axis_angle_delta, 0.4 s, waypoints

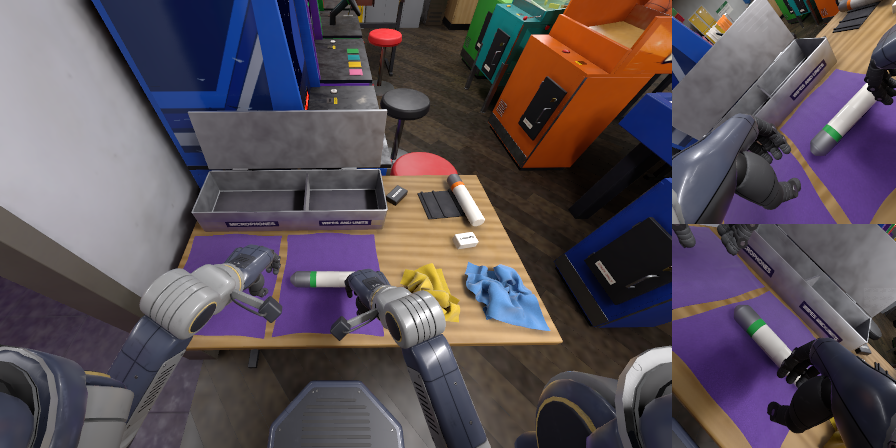R 331 -46 73, -1 8 -100, 95 32 2, 33, tips 15 23 124, 21 71 125, 4 71 125, -13 71 121, -28 73 109. L 354 147 144, 10 -2 -100, -96 26 -10, 33, tips 15 -23 124, 21 -71 125, 4 -71 125, -12 -72 122, -28 -74 109. Base. Head 0 52. Camera 107 1 659, 61 0 -79, 0 -100 0

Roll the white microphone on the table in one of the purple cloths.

right position: -2.0 -1.0 -2.1; rotation: -0.45 -0.22 0.86 6.0; gripper: 3.3; thumb: 0.0 -0.1 0.0; index: 0.0 0.0 0.0; middle: 0.0 0.0 0.0; ring: 0.0 0.0 0.0; little: 0.0 0.0 0.0
left position: -3.7 -4.4 -5.9; rotation: 0.12 0.43 -0.90 6.8; gripper: 3.3; thumb: 0.0 0.0 -0.1; index: 0.0 0.1 0.0; middle: 0.0 0.0 0.1; ring: 0.0 0.0 0.0; little: 0.0 0.0 0.0
base: 0.0 0.0 0.0
